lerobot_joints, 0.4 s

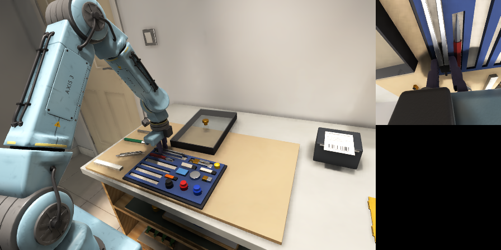R joints -16 39 -10 114 4 33 78, 517 74 46, -1 0 -100, -100 -3 1, 19. Torso joints 502. Base. Camera 16 -402 499, 72 50 -48, 51 -85 -12
{"j1.pos": -16.4, "j2.pos": 38.7, "j3.pos": -9.6, "j4.pos": 114.2, "j5.pos": 3.8, "j6.pos": 33.4, "j7.pos": 77.7, "grip.pos": 26, "t1.pos": 501.8, "forward.pos": 0.0, "left.pos": 0.0, "turn_left.pos": 0.0}

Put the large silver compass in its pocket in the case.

{"j1.pos": -16.3, "j2.pos": 39.5, "j3.pos": -9.4, "j4.pos": 114.3, "j5.pos": 4.4, "j6.pos": 32.4, "j7.pos": 77.8, "grip.pos": 1, "t1.pos": 501.8, "forward.pos": 0.0, "left.pos": -0.1, "turn_left.pos": 0.0}
